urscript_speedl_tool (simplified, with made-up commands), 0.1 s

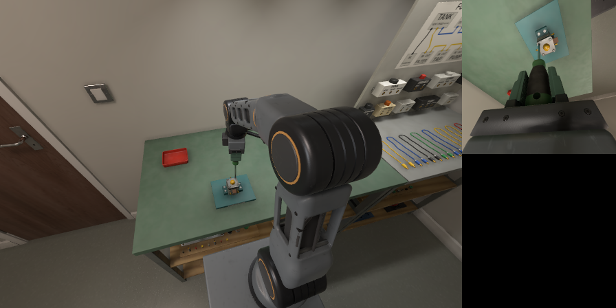R 18 483 451, 0 100 0, 1 0 -100, 31. Base. Head -15 47. Camera 715, 0 73 68, 100 0 0

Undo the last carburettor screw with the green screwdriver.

speedl(in_tool([0.007, 0.006, 0.000, -0.01, 0.00, -2.24]), a=5)
rq_move(192)
set_base([0.000, 0.000, 0.00])
set_head([0.00, 0.00])
